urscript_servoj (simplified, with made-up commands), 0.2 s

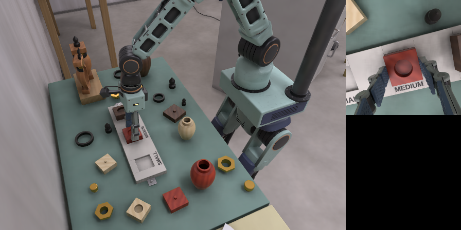R joints -14 29 -18 111 15 37 -14, 511 -6 958, 10 0 -100, 1 -100 0, 58. Torso joints 400. Base. Camera 633 652 1673, -28 -65 -70, -92 40 0
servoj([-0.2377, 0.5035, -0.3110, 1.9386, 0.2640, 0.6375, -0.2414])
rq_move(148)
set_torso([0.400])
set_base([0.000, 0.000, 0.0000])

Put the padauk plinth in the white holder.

servoj([-0.2320, 0.5103, -0.3061, 1.9447, 0.2688, 0.6232, -0.2479])
rq_move(170)
set_base([0.000, 0.000, -0.0001])
